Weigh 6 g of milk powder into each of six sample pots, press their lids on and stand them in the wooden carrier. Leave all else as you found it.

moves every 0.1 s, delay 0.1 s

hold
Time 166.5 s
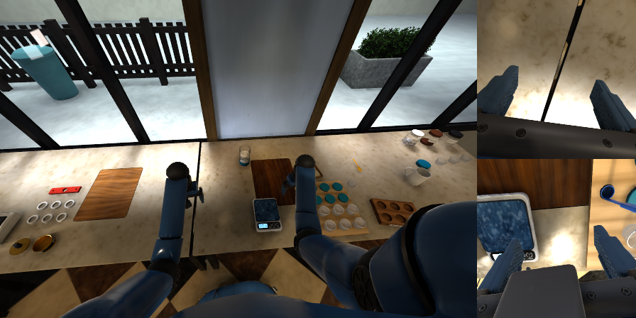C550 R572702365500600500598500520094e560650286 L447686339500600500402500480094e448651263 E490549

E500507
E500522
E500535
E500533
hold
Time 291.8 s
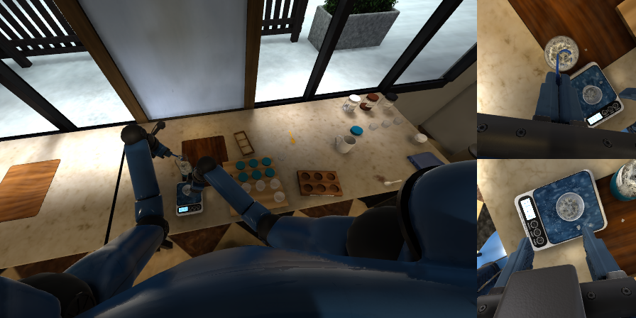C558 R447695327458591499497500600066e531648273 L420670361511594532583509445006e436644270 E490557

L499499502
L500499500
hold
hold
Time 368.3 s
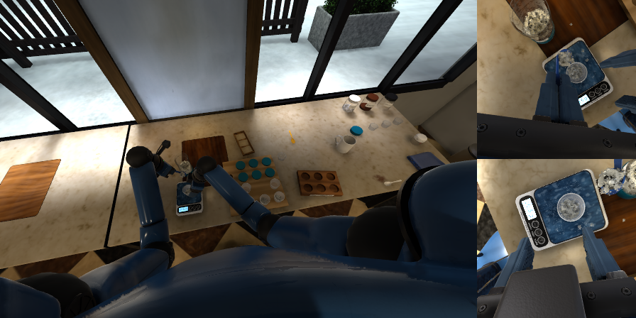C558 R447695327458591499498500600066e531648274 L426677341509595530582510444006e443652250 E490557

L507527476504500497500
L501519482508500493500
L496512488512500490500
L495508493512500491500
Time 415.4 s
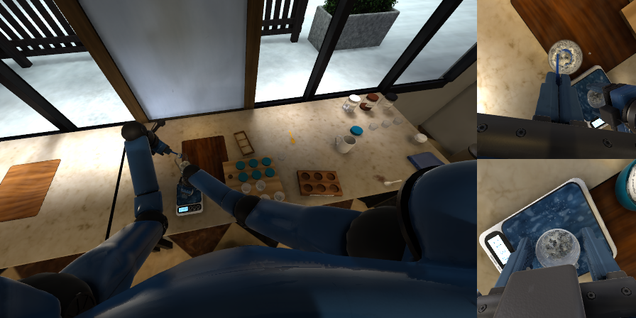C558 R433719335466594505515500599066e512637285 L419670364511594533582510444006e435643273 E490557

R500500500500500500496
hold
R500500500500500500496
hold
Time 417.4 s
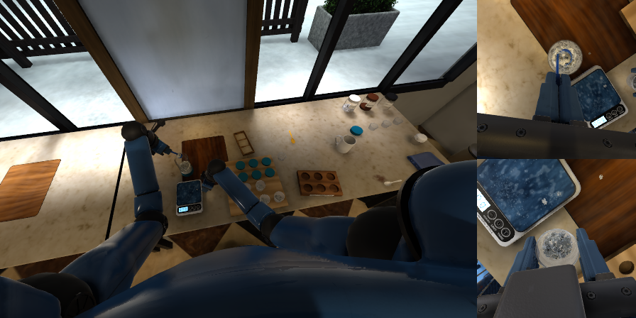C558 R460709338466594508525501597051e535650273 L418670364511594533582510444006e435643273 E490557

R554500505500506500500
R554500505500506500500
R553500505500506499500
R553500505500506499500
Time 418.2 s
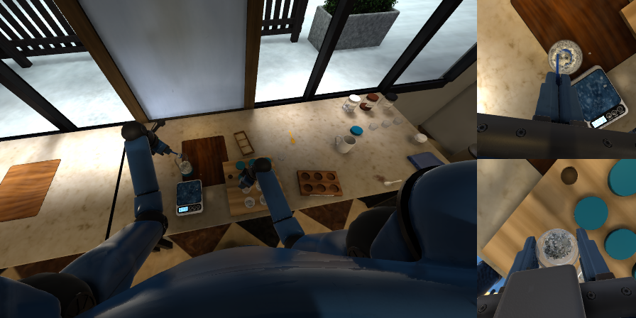C558 R507709343469594514541501591051e552654259 L418670364511594533582510444006e435643273 E490557

R553500506500506499500
R553500506500506499500
R553499506500506499500
R550502505500505499500
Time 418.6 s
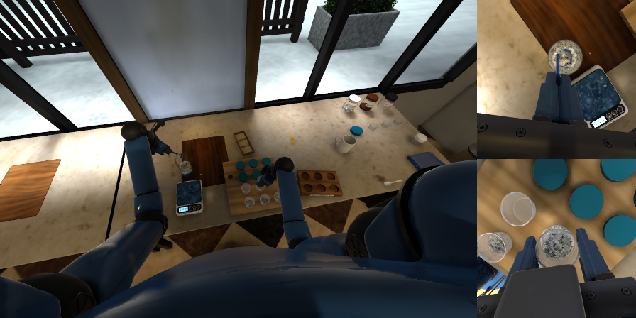C558 R534709347470594517550501587051e554654257 L418670364511594533582510444006e435643273 E490557

R537512504500504499500
R521523503
R509528501
R502526500500501500500
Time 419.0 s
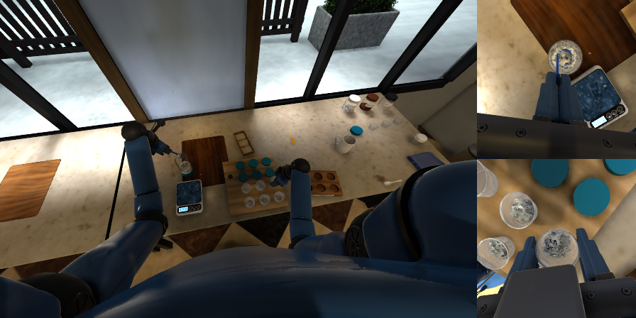C558 R550714348471594518555500584051e555654259 L418670364511594533582510444006e435643273 E490557

R500518500
R500510500
hold
hold
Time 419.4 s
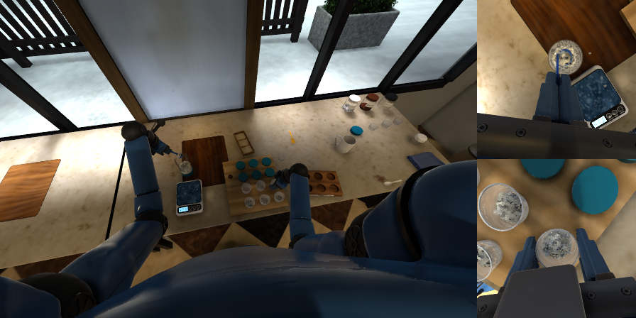C558 R551723348471594519555501583051e556654259 L419670364511594532582510444006e435643273 E490557

hold
hold
hold
R500500500500500500515
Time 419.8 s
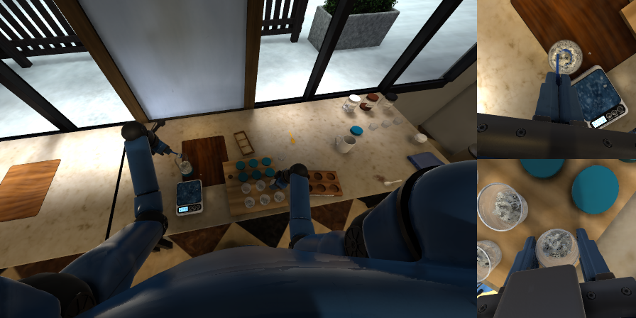C558 R551723348471594519556500583051e556654259 L419670364511594532582510444006e435643273 E490557

hold
hold
hold
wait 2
R500498500
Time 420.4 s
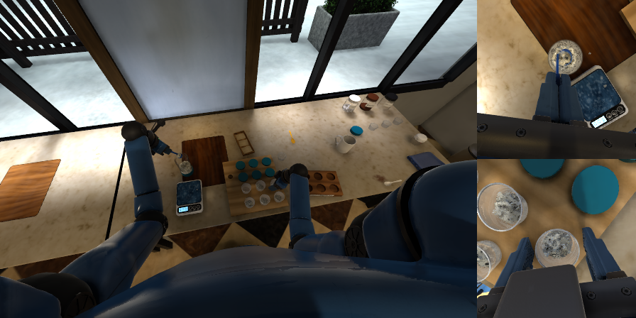C558 R551723349471594519556500583066e556654259 L418670364511594533582510444006e435643273 E490557

R500493500
R499485500
R496474499
R489468497
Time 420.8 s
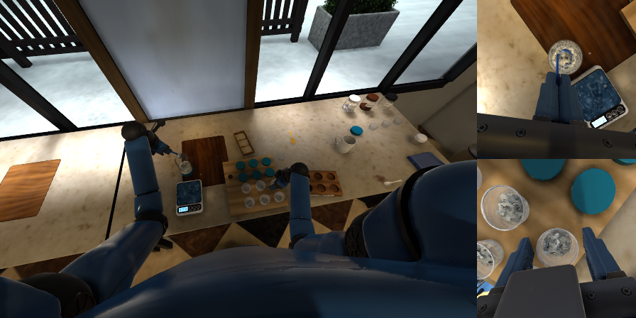C558 R551721349471594519556500583066e556654259 L418670364511594532582510444006e435643273 E490557

R474477492
R460490488
R454496487
R454496486
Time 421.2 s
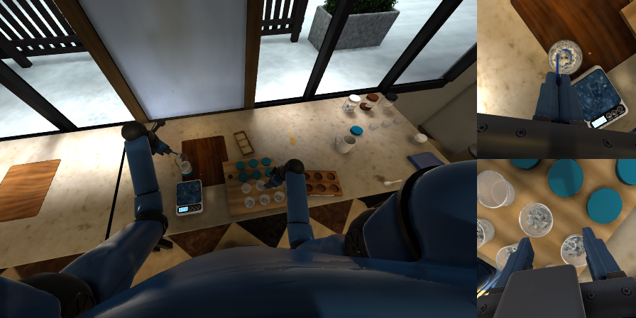C558 R540710345472594519556500583066e554654254 L418670364511594532582510444006e435643273 E490557

R456496487
R459497488
R469498491
R481499495
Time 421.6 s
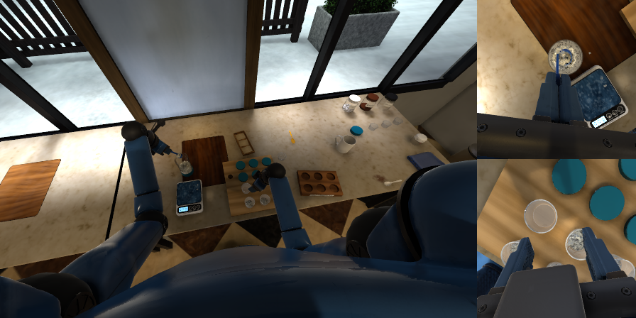C558 R523708340472594519556500583066e555654250 L419670364511594532582510444006e435643273 E490557

R491499498
hold
hold
hold
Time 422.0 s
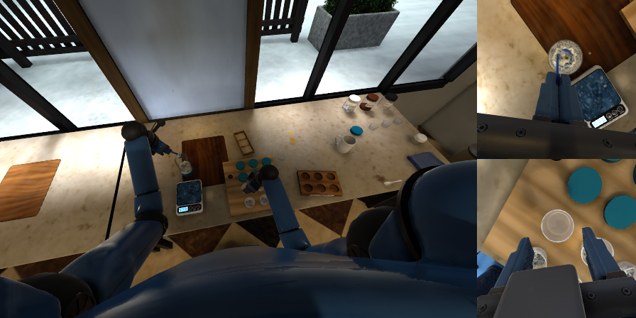C558 R515708338472594519556500583066e555654250 L419670364511594533582510444006e435643273 E490557

R498507501
R495516503
R492523505
R491527507
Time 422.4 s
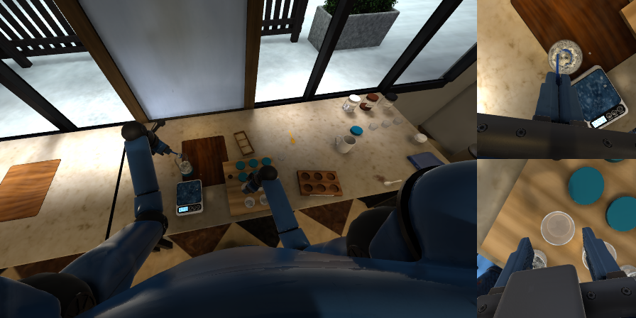C558 R514711339471594519555500583066e555654251 L418670364511594533582510444006e435643273 E490557

R493525506
R495518504
R497509502
hold
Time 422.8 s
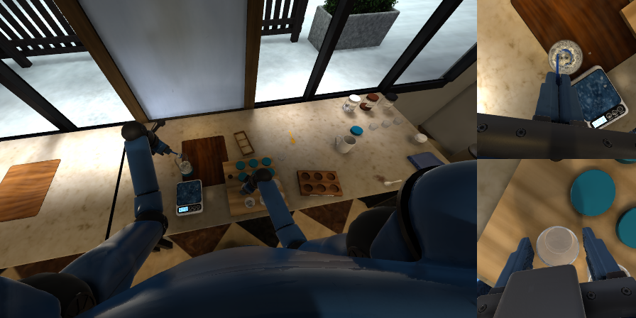C558 R511721341471594518556501583066e553654255 L419670364511594532582510444006e435643273 E490557

hold
R500499500500500500496
R500500500
hold
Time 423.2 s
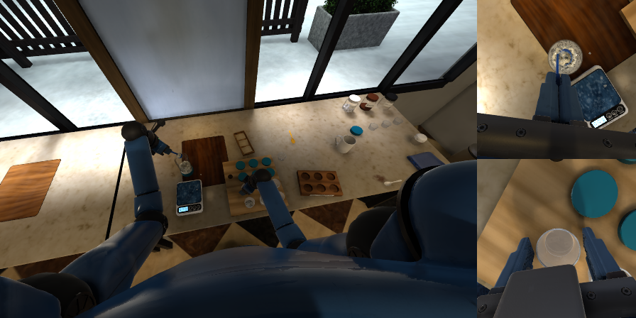C558 R511723341471594519555500583066e553654256 L418670364511594533582510444006e435643273 E490557

R500500500500500500496
hold
R500499499500500500496
hold
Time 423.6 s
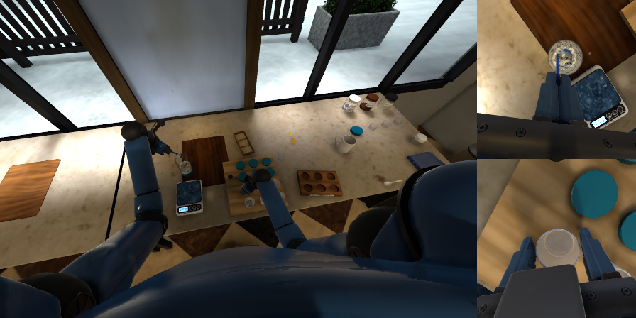C558 R511723341471594518555501583059e553654256 L419670364511594532582510444006e435643273 E490557

R500500500500500500496
hold
R500500500500500500496
hold
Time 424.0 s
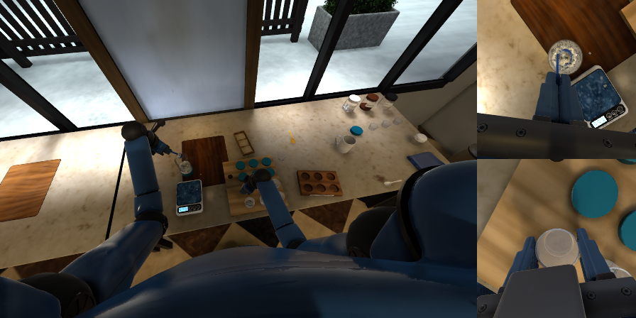C558 R511723341471594518555501583052e553654256 L419670364511594533582510444006e435643273 E490557

hold
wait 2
R501493500 L502506502496500503500
R500483500 L505512505492500507500
R497471500 L508517508488500509500
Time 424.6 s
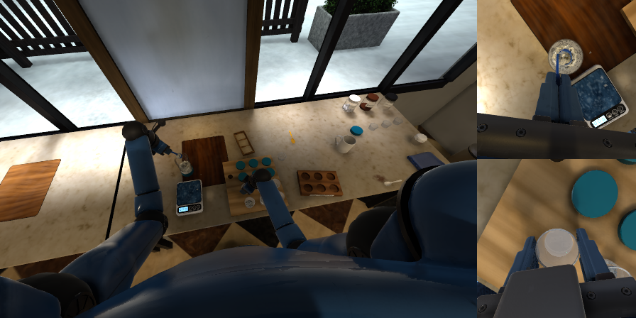C558 R511721341471594519555500583051e553654255 L419671364509595530582510444006e435642275 E490557

R491465500500498500500 L509521509486500511500
R475475499500495500500 L509523510486500512500
R458491497500493500500 L509525509486500511500
R450499497500492500500 L507531505489500510500
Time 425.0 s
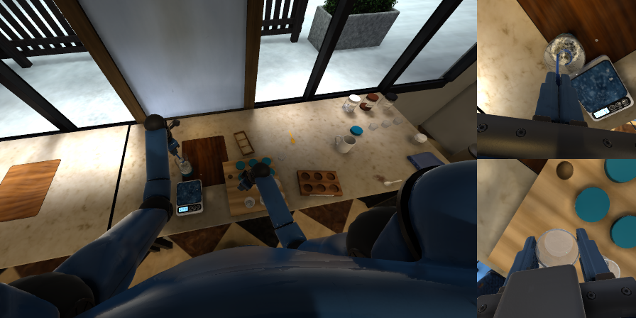C558 R505709341471594518553500585051e552654256 L422680368494599510581511442006e439636285 E490557

R448500497500492500500 L505536501493500509500
R448500497500492501500 L502532499496500506500
R449500496500492501500 L501524500
R450500496500492501500 L500519501500500499500
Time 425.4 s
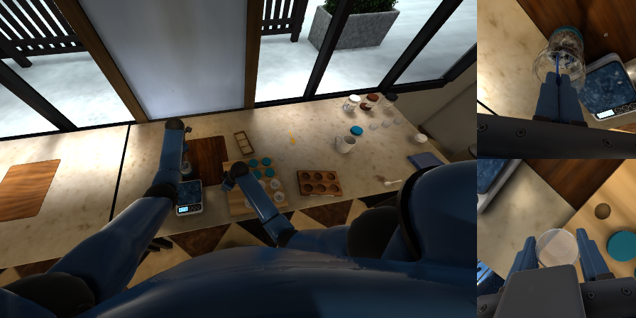C558 R486709339470594515543500590051e546653264 L425693369482598497579513440006e443630292 E490557

R450501497500491500500 L499515501502500497500
R450501497500491500500 L501505503505500496500
R450500497500492500500 L503495505508500496500
R450500497500492501500 L503485504508500496500
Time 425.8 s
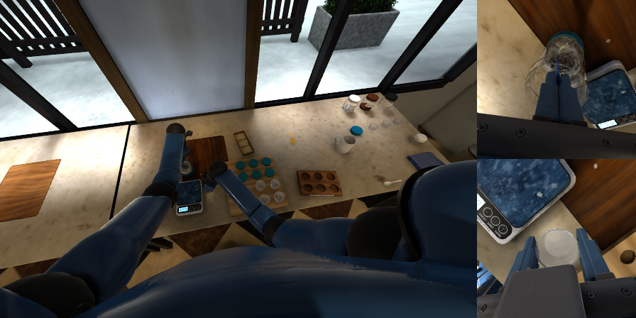C558 R460710337468594510530500595051e534650273 L425701370484599500579513441006e442631292 E490557

R451501496500492501500 L501479501505500496500
R455504497500493500500 L496474496502500497500
R463509498500494500500 L492473492500500496500
R478515499500496501500 L491480490504500493500
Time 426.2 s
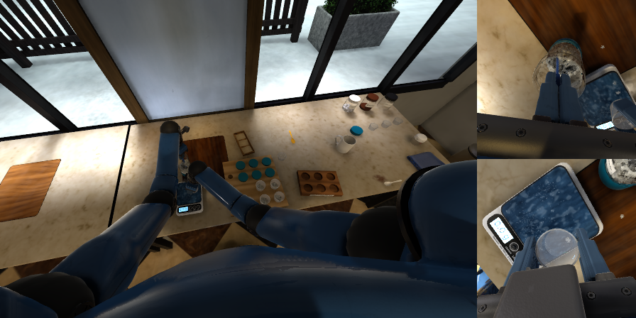C558 R439711335467594506518500598051e519642281 L425692371489599508580514442006e441635287 E490557

R492520499 L492487489509500491500
R499516499 L493492489513500490500
R501508500 L493493490515500489500
R501503500 L493494490515500489500
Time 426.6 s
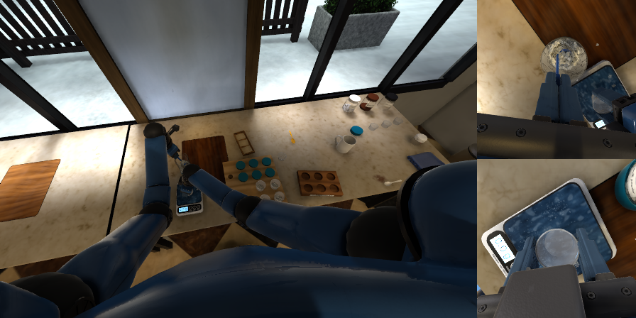C558 R433718334466594505515501599051e513637285 L422685366500598518581510443006e438641277 E490557

L494496491514500489500
L494498493512500490500
L495498495510500492500
L498499497506500496500
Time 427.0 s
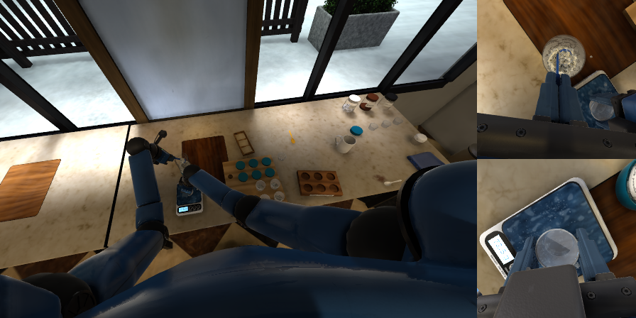C558 R433719335466594505515500599051e512637285 L418683362517590541583509445006e436647265 E490557

hold
L500500500
hold
hold
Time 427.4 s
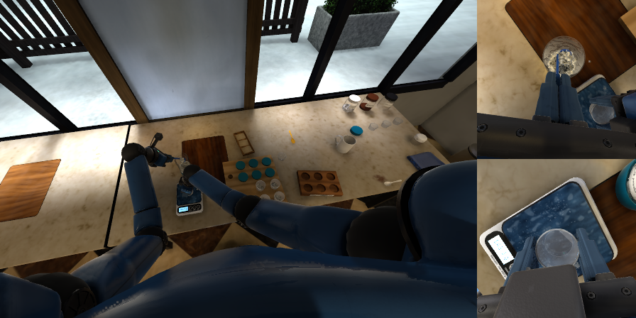C558 R433719335466594505515500599051e512637285 L418683362520587546583509446006e436648262 E490557

hold
R501500500500500500515
hold
R500500500
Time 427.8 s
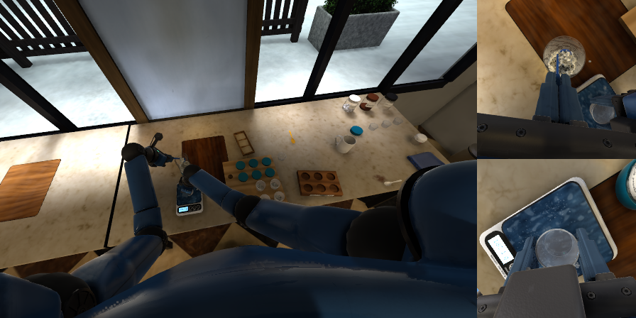C558 R433719335466594505515500599051e512637285 L418683362520587546583509446006e436648262 E490557

hold
hold
hold
R500499500
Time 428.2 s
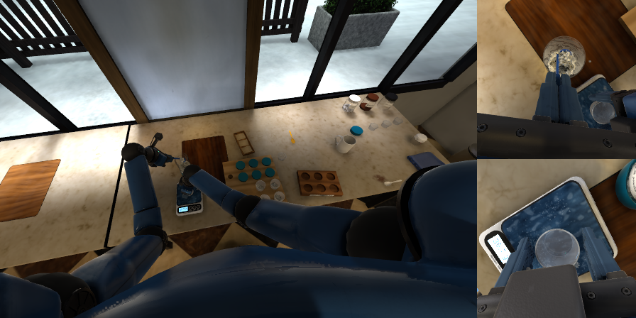C558 R433719335466594505515501599066e512637285 L418683362520587546583509446006e436648262 E490557

R503492499
R506484498
R512471496500498500500
R518461493500496501500
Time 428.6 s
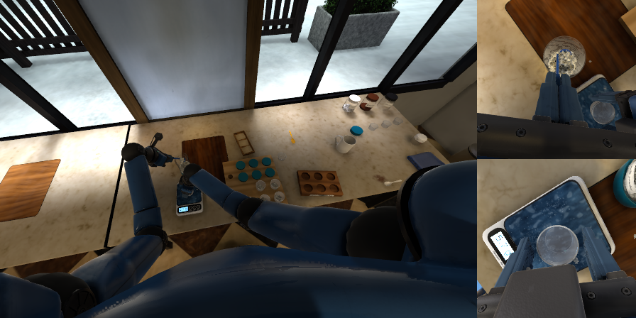C558 R434716334466594505515500599066e515639283 L418683361520587545583509446006e436648262 E490557

R523460488501492504500
R525464484501489506500
R520474486500490505500
R512483490500493503500
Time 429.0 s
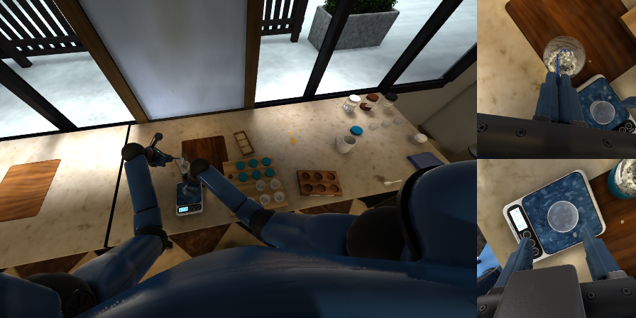C558 R444699330461592502504500600066e527647276 L418683362520587546583509446006e436648262 E490557

R506492496500496502500
R501498499
hold
hold
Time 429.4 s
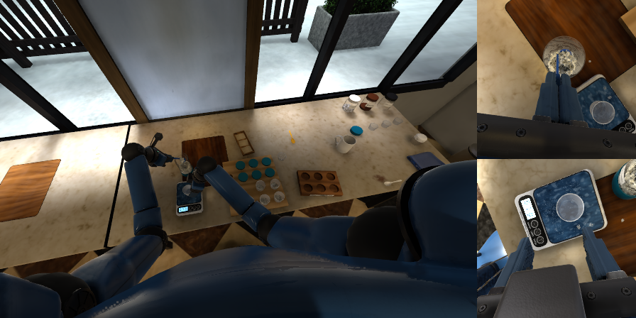C558 R447695327457590499497500600066e531649274 L418683362520587546583509446006e436648262 E490557

L501492501498500501500
L503483502495500503500
L504473504492500506500
L505469503490500508500
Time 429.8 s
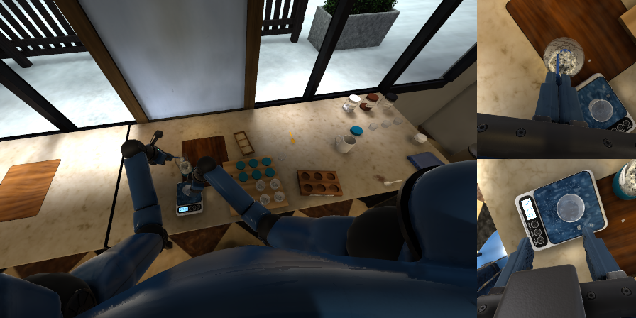C558 R447695327458591499497500600066e531649274 L418681362519588544583509446006e436647265 E490557

L508477490491500506500
L510488475494500504500
L511498466495500504500
L511504463496500503500
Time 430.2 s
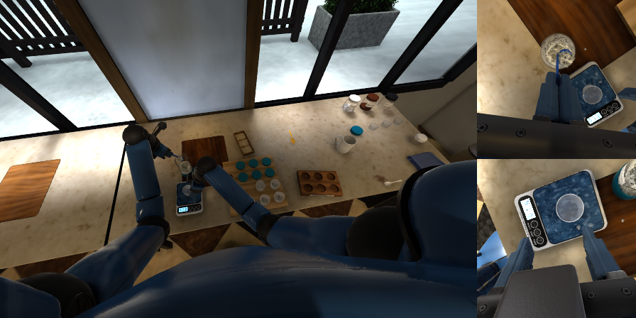C558 R447695327458591499497500600066e531649273 L421670357510595531583510444006e437645268 E490557

L510514464499500501500
L509523468501500499500
L507529471502500498500
L507531472502500498500
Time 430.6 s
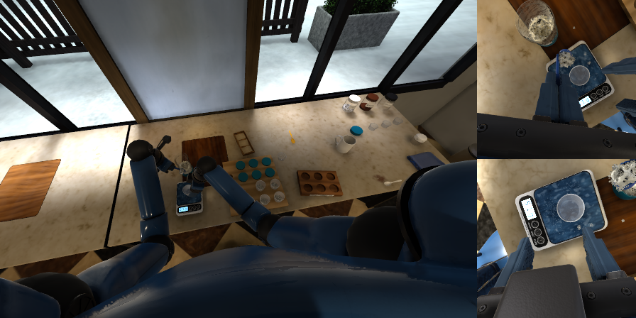C558 R447695328457591499497500600066e531649274 L426676343507595529582511444006e442651255 E490557

L507530473502500498500
L506527475503500497500
L501519482508501494500
L497512488512501491500
